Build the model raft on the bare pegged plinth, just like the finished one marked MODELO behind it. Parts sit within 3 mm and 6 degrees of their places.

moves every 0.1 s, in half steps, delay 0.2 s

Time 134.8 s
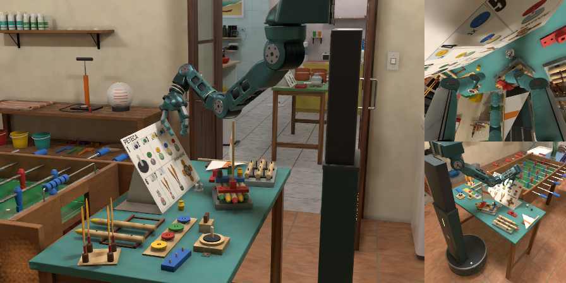C514 R465607733516591462597493524043t500470652i526515652m474515653e513578713

R440488406493474504500
R446492401494472505500
R451496398497472506500
R460502393497470506500
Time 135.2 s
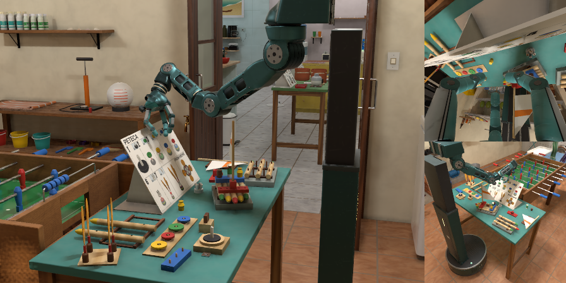C514 R452604714521590461591497541043t500470652i526515652m474515653e504576705

R466508391500470506500
R472514391504470507500
R477520391505472509500
R486530392511474509500
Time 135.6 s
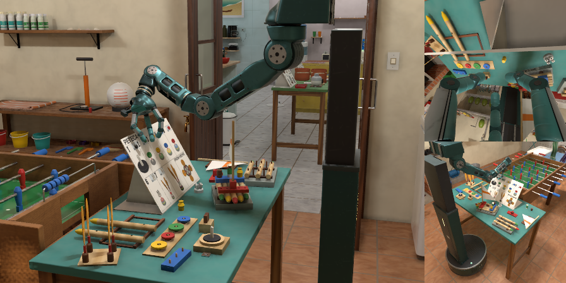C514 R445604695525590463582500557043t500470652i526515652m474515653e497577694

R491538395517478509500
R494548398521480514500
R492560405523482517500
R487570414522482518500
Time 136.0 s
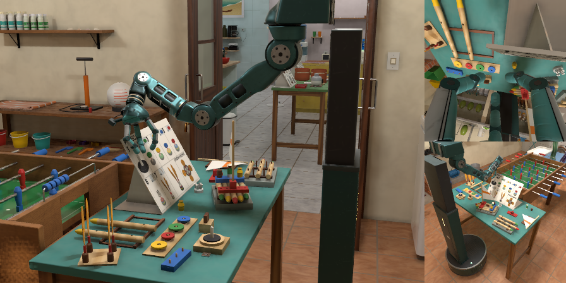C514 R441610670526594477567500574043t500470652i526515652m474515653e495583679

R478578425517478519500
R474584432512474519500
R472588436506472519500
R475586442503470519500
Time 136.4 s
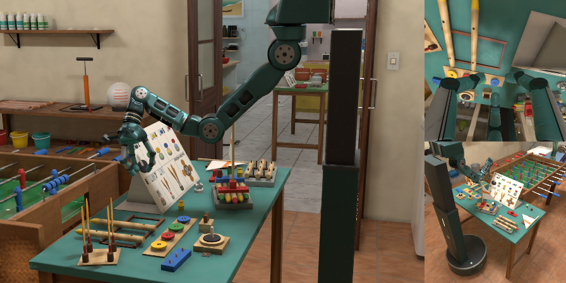C514 R438624652515599495556496582043t500470652i526515652m474515653e500591664

R479580446501472516500
R484568455498476513500
R489550467498482510500
R494530481498490507500
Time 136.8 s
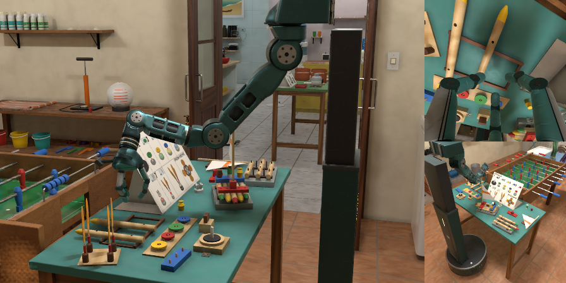C514 R433642639504600500538498592043t500470652i526515652m474515653e503593658

R498512491
hold
R500500500500500500500
hold
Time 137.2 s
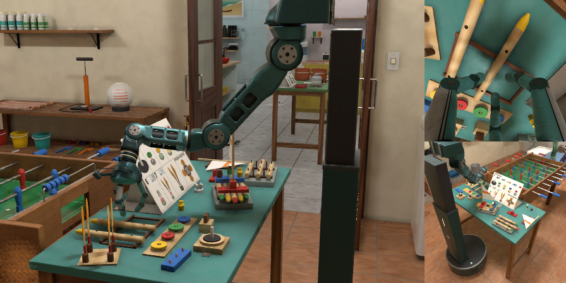C514 R431650634499600499530501595043t500470652i526515652m474515653e503593656

hold
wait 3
R501516501
R501532501
R501540501500500497500
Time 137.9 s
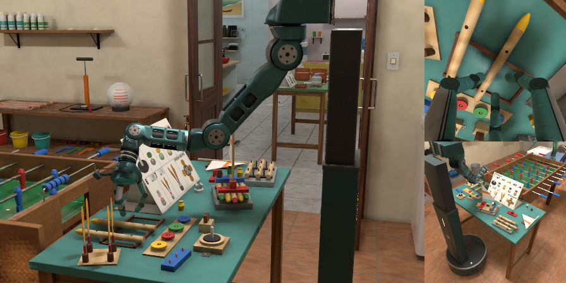C514 R431650634499600499530501595043t500470652i526515652m474515653e503593656

R499538501
R499534501
R500528500
R501516501
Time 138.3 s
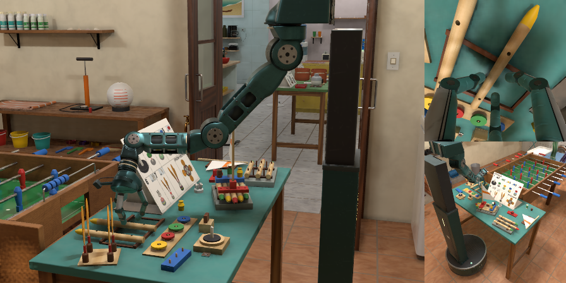C514 R431658635501600500530500595043t500470652i526515652m474515653e502592656

hold
hold
hold
hold
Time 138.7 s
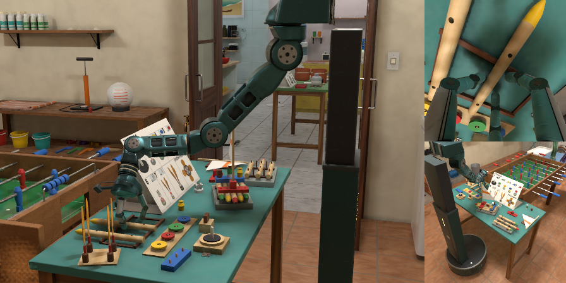C514 R431661635500600499530500595043t500470652i526515652m474515653e501592656

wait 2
Rt500505500i496498500m505497500
hold
Rt500505500i496498500
Rt500505500i496498500m505497500
Rt500505500i496498500m505497500
Rt500500499i496498500
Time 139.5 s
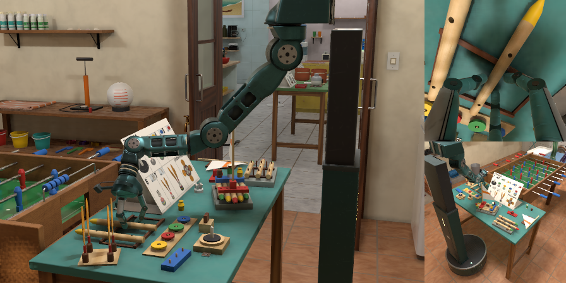C514 R431661635500600499530500595034t500475653i522513652m479512653e501592656

Rt500499499i496498500m506497499
Ri501500500m506496499
Rt500505499i498499499m503498498
Rt500510497i493496496m506496496
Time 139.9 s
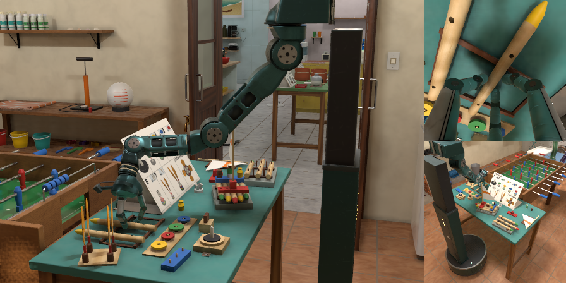C514 R431661635500600499530500595028t500475653i519511653m482510653e501592656

Rt500514495i487493494m510494494
Rm511493494
Rt500513495i491494496m510494495
Rt500513495i492495496m511494494
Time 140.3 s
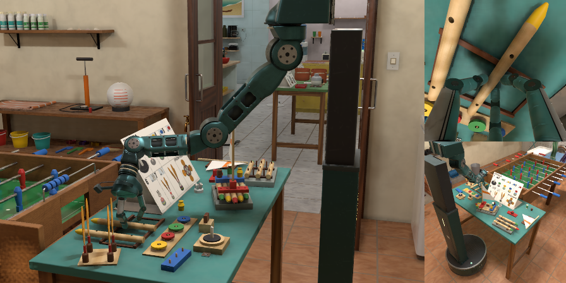C514 R431661635500600499530500595023t500476652i516509651m485509651e501592656

hold
hold
R500480500
R499460499
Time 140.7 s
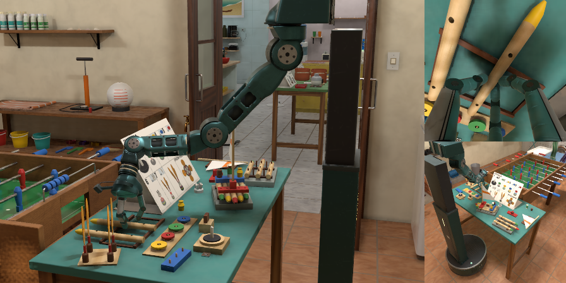C514 R431661635500600499530500595020t500475653i514508650m487507651e501592656

R499446499
R500446500
R500464500
hold
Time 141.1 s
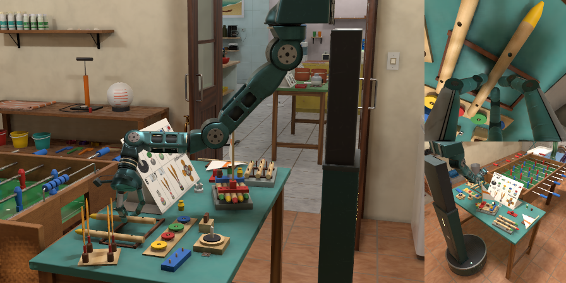C514 R431654635500600500530500595020t500475653i513508650m487507650e502592656

hold
hold
hold
R497482511497502500500
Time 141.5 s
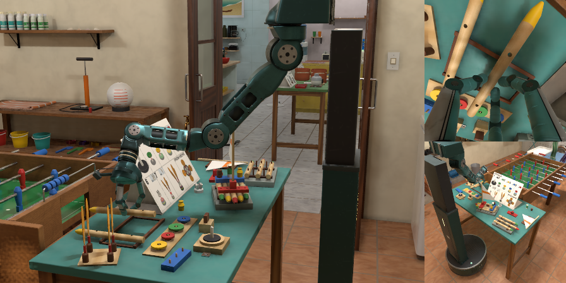C514 R431650635500600499530500595020t500475653i513508650m487507650e502592656

R492462521496506498500
R487440533492510497500
R486426542489514497500
R486410550490516498500
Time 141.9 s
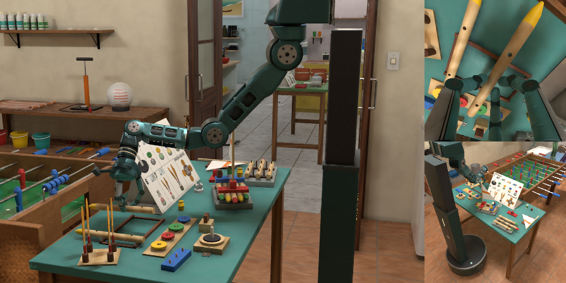C514 R430646637501600498532502595020t500475653i513508650m487507650e501592657

R487402555493514501500
R492400553497512503500
R496400552501512504500
R499400550505514509500
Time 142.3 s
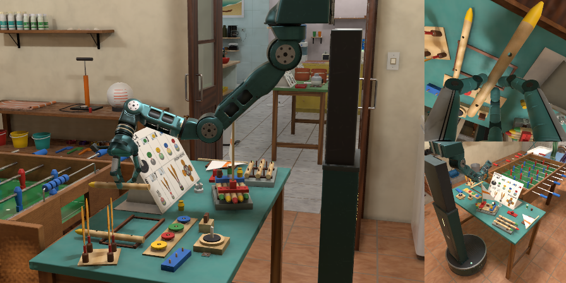C514 R427628646501600491541508591020t500475653i513507650m487507650e498588663

R500400551508514512500
R506402557508518512500
R510406561504520510500
R513416571498524507500
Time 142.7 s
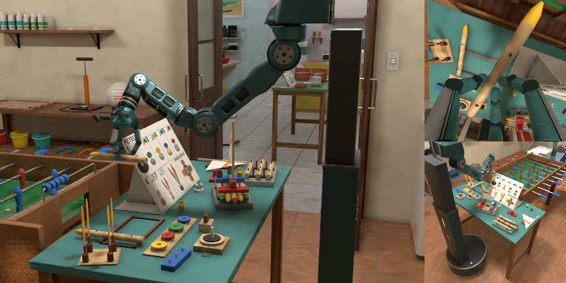C514 R426607657494600494549509587020t500475653i513507650m487507650e495585668

R516424580491526505500
R522434590487528504500
R528442596484528501500
R535454598485526498500
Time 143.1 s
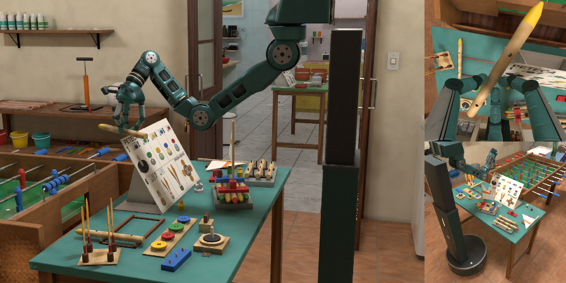C514 R428589672487599494563513577020t500475653i513507650m487507650e493580677

R540462598485526498500
R549472599483526496500
R554478596483524496500
R562488595485524498500
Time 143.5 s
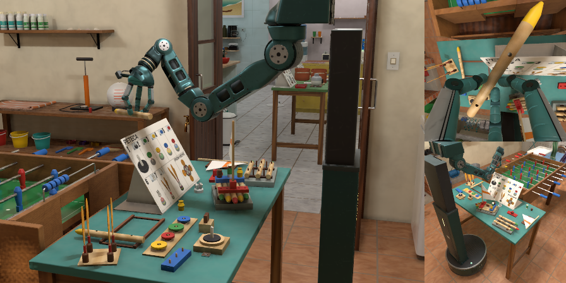C514 R435579692485598486576521561020t500475653i513507650m487507650e495576691

R566498594487524498500
R569508589487524498500
R573514585489524497500
R578522578490524498500
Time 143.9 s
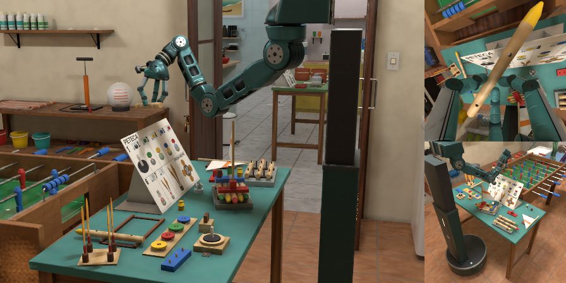C514 R447576712483596478586525544020t500475653i513507650m487507650e504575705

R581528572493524498500
R583536565494524497500
R585542561497524497500
R588548556497522497500
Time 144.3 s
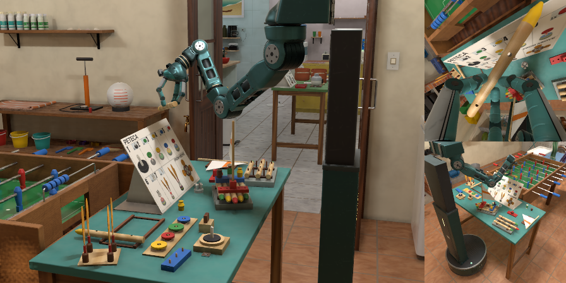C514 R462580729480594474593527526020t500475653i513507650m487507650e517579714

R588552550497522497500
R587554546500520497500
R588556541502520496500
R589558536502520496500
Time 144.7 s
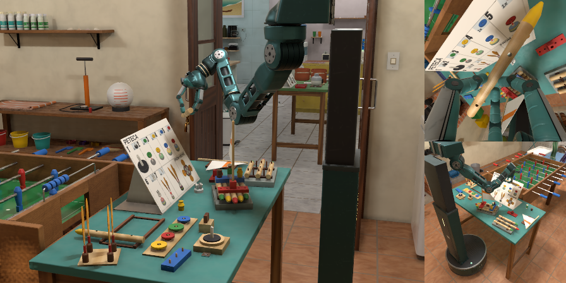C514 R480590741477594475596526509020t500475653i513507650m487507650e531586716

R589560533503520497500
R588562531504518496500
R588562529506516495500
R588564526507514493500
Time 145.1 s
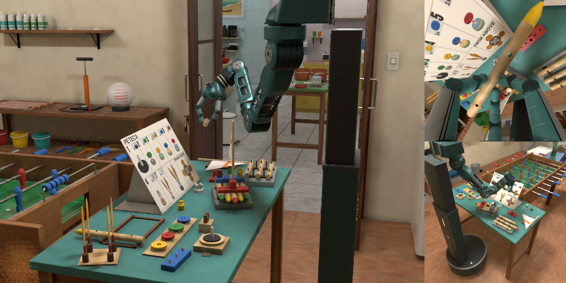C514 R496600749476595478597524497020t500475653i513507650m487507650e544594712

R589564524507514493500
R591564523509512492500
R590564522509510492500
R588564520510508491500
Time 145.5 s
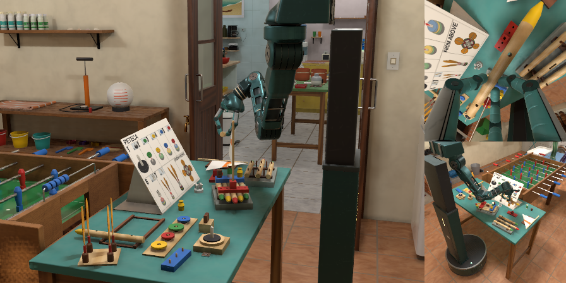C514 R517615756477596486597521486020t500475653i513507650m487507650e553599706

R588564520512506489500
R588564520512504489500
R587564519512502489500
R583560517512502489500
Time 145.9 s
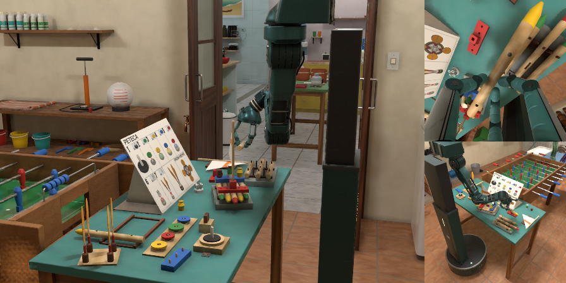C514 R536629762482598495597517481020t500475653i513507650m487507650e560602701

R574552517512500489500
R557540513509498492500
R539528508505498493500
R520514504
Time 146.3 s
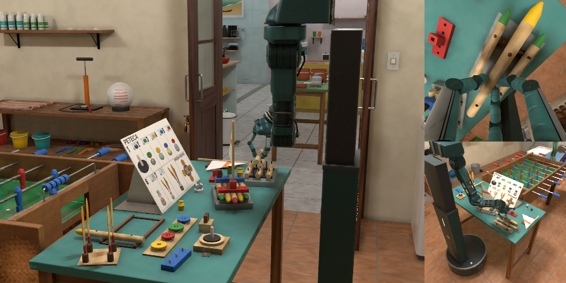C514 R553642766489599503598512481020t500475653i513507650m487507650e565604698

hold
R500500500501500499500
hold
hold
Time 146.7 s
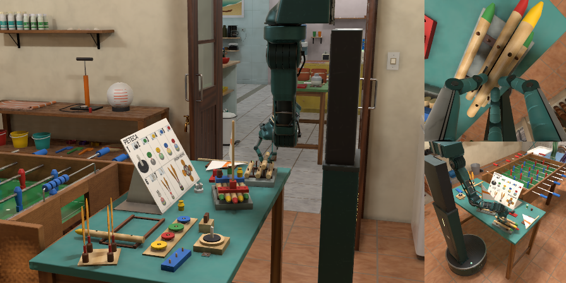C514 R559646767491600505598509482020t500475653i513507650m487507650e567603698

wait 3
R500502500500502500500
R500506500
R499510499501502501500
R499512499
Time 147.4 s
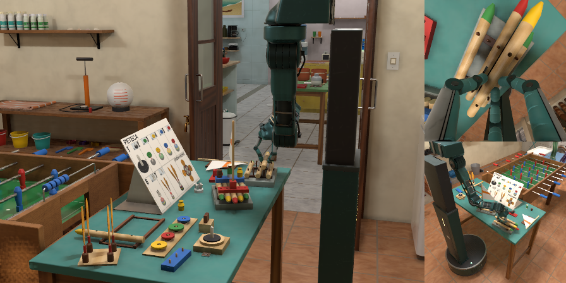C514 R559646767492600506598509482020t500475653i513507650m487507650e567604698

R500512500
R500510500
R500510500
R500512500
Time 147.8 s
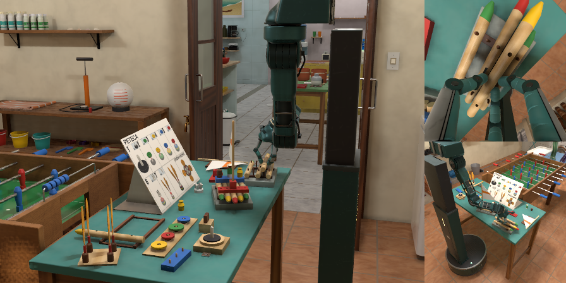C514 R559648767491599506598510481020t500475653i513507650m487507650e567604697

R500510500
hold
hold
hold
